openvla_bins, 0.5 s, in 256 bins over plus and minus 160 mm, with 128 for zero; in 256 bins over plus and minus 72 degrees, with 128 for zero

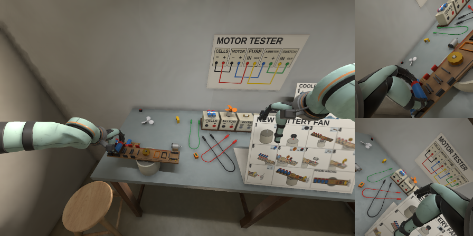R 288 30 402, 1 77 63, 7 -63 77, 81, tips 13 -10 103, 18 89 104, 3 90 105. L -250 118 544, 1 77 64, -14 64 -76, 44, tips 13 -11 105, 18 -67 105, 4 -67 105. Base. Camera 1398, -1 -77 -64

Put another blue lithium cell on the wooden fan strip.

128 128 128 128 128 128 255 128 128 128 128 128 128 128 128 128 128 132 132 128 128 128 91 128 128 128 128 128 128 128 128 128 128 128 128
